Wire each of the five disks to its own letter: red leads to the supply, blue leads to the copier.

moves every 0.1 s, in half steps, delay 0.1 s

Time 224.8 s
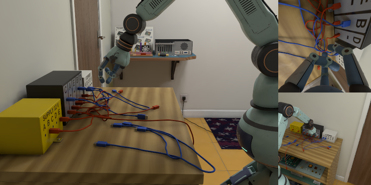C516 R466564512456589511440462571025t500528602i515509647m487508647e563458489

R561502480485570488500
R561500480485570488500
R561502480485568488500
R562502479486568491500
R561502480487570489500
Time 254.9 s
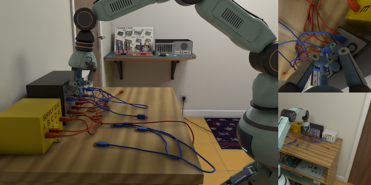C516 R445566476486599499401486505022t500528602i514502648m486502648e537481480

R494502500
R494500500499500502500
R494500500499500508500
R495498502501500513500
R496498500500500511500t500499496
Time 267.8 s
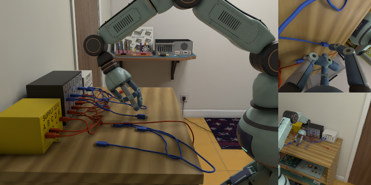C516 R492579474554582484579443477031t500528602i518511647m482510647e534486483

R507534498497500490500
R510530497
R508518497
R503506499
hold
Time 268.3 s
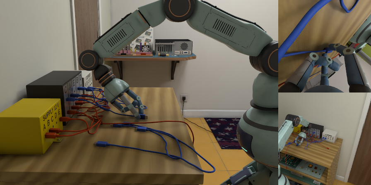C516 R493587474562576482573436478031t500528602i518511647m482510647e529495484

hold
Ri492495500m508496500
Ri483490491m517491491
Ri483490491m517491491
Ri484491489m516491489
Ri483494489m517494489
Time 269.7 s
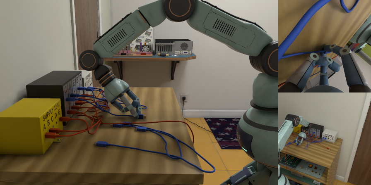C516 R493587474562577482573436478016t500528600i510501643m490501643e529495484

R498460510503510503500
R495460519507520505500
R494466528512536509500
R494474532515552512500
R495480536518560513500
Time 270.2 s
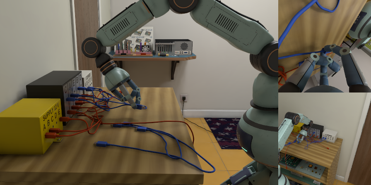C516 R492578477555580477571440463016t500528601i510501643m490501643e534486487

R491482540518562513500
R491482540518560513500
R493482542520562514500
R491484541520562516500
R491486540518560515500
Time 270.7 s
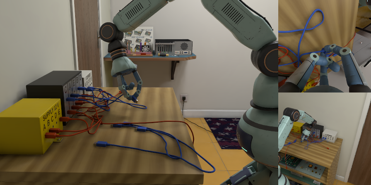C516 R489573488526591467543459419016t500528600i510501643m490501643e546472493

R491486540517560513500
R488488538515562510500
R487492540509562505500
R484494543503564503500
R481496544499566504500
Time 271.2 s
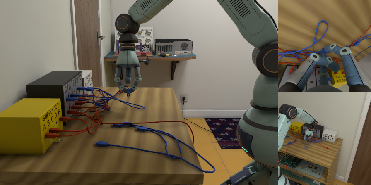C516 R485570499498596473492473404016t500528601i510501643m490501643e556463494

R482498542497566503500
R482498542497566503500
R482498542497566503500
R482498542499564504500
R480498542499564504500
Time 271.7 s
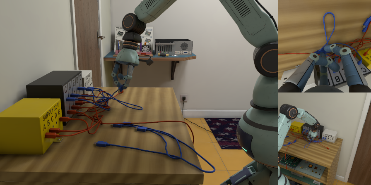C516 R480569511479595477438469428016t500528600i510501643m490501643e559462497

R480498542497566503500
R481498540497566501500
R482498536499558502500
R485498528499546502500
R492498516499524502500
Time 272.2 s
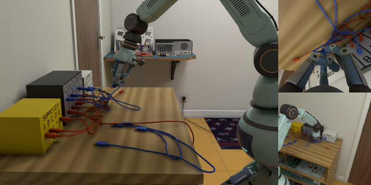C516 R474568523468594492409467477016t500528601i510501643m490501643e560462498

hold
R502500501500502500500
hold
hold
R494502515501512498500
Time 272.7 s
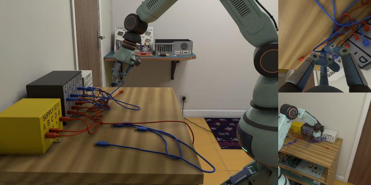C516 R473568525466594495407466488016t500528600i510501643m490501643e560462498

R487504534501526498500
R483506549500536496500
R480508559498544495500
R478508562500548496500
R478508562500548496500
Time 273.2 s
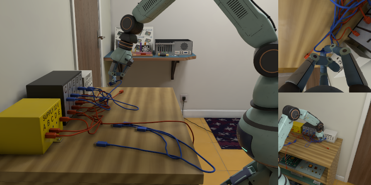C516 R469569535469595503406469512016t500528601i510501643m490501643e556465501

R479508561500548496500
R479508561500548494500
R482506553500540496500
R484506541501532498500
R492502521503518499500
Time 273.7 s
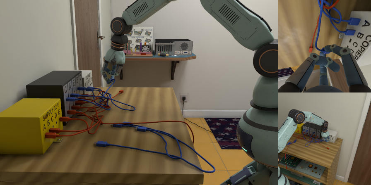C516 R464571551477596514419474552016t500528600i510502643m490500642e548474507

R498500506
hold
hold
R498502499482496513500
R496504500465492525500
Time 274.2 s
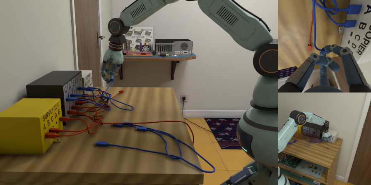C516 R463572554479596516423473558016t500528601i510502643m490500642e546476508

R496502505456490532500
R492504503452488537500
R490506503450488541500
R490504503448490540500
R490504503448490542500
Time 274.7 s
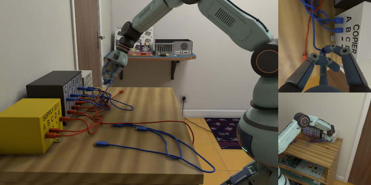C516 R460573553453585476425475561016t500528600i510502643m490500642e549479520

R490506503447488544500
R489508502448488542500
R489508502448490542500
R491510501448490542500
R490510498451490539500
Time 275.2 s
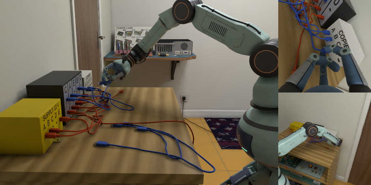C516 R457573552433542438427479565016t500528601i510502643m490500642e547499537

R484514498463492531500
R477518493474494522500
R474520490487498512500
R476518491
R485512494
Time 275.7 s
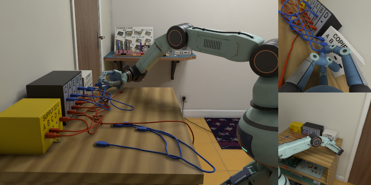C516 R452576550432506427427481566016t500528600i510502643m490500642e542524544

hold
R500500500497500501500
hold
hold
R495500502503502499500t500500499
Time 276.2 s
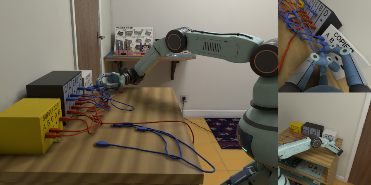C516 R450578549432504427427482566016t500528601i510502643m490500642e542527543

R489502502
R489500500
R491500501t500500501
R494500500t500500502
R494502500
